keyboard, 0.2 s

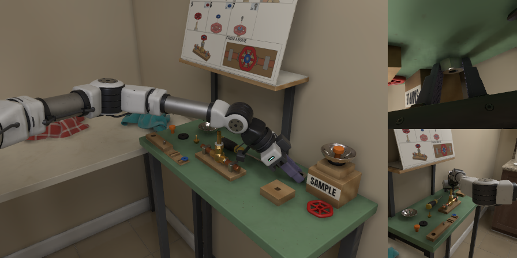R 258 467 692, 70 70 -12, 17 1 99, 30. Camera 485, -2 42 91, 100 4 0

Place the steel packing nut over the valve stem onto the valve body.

> a21 r20 w6 q1 x30
